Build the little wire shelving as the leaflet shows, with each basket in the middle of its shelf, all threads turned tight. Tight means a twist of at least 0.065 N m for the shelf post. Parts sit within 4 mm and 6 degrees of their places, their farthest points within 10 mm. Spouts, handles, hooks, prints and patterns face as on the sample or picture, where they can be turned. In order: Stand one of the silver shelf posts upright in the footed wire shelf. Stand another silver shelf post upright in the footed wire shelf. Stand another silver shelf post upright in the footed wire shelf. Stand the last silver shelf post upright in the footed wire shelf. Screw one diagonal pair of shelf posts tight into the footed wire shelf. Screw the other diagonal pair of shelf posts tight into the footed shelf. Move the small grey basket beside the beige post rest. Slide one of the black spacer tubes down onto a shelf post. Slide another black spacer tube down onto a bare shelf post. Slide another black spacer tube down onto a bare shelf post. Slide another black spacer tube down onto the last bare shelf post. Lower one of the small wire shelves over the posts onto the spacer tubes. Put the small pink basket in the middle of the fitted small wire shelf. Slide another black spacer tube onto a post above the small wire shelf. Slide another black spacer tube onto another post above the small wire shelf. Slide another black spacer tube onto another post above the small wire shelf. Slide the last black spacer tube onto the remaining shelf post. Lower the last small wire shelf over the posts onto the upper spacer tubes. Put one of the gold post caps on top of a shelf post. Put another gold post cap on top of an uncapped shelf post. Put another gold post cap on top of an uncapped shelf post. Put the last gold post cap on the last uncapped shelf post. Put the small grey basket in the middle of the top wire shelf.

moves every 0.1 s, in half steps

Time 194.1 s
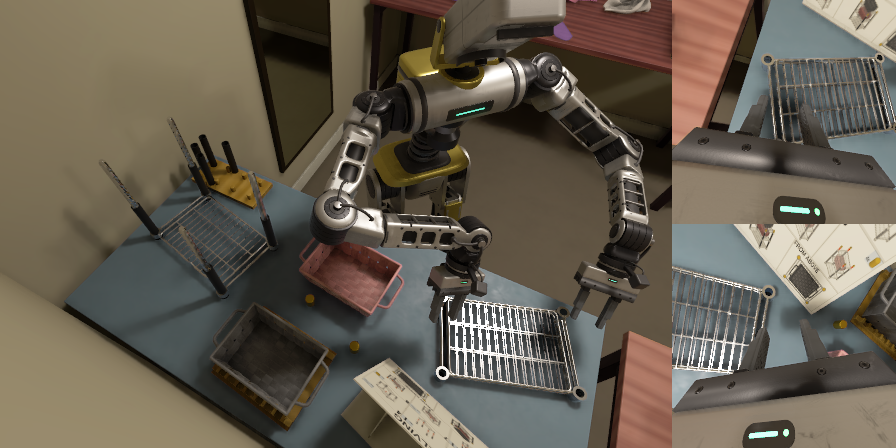C555 R553709325480584450412463472043e493647355 L637715327467574441413500549044e679679427

R502512462519440561500e554476485 L514522563497560505500
R502510464521440560500e557480488 L513532552495550505500
R503510466525440559500 L512538542495540504500
R501510466529442558500 L506538527496524501500
R501508466532444560500 L501528510498510501500
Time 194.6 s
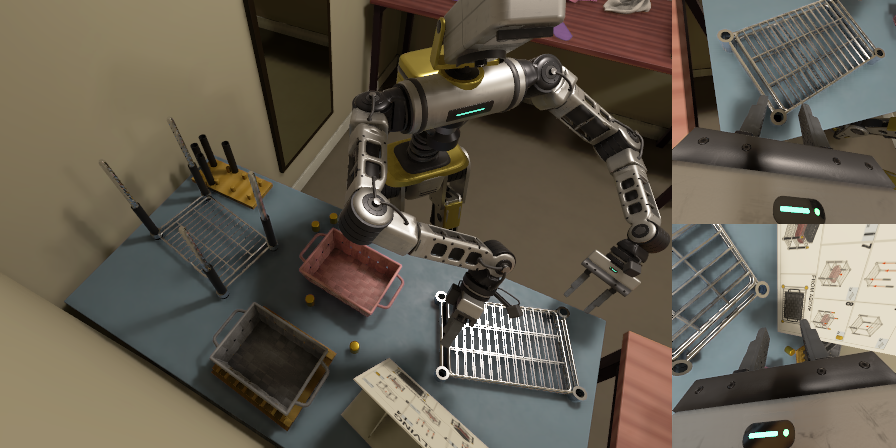C555 R553712315461578451473440425043e508642352 L640724340444571457440500580044e682681435

R501510468533444559500 L499516502
R501514468537446558500
R501518468541448557500
R502524470543450556500
R501530475539458549500
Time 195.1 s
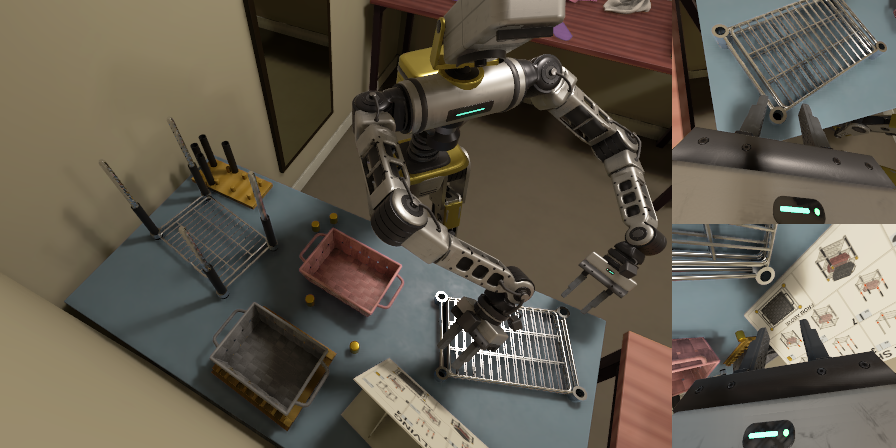C555 R554717306444569454542475412043e525645352 L640726340443571458441500581044e681682435

R502536479532466539500
R502534485521478523500
R500530494510490512500
R499518498
hold
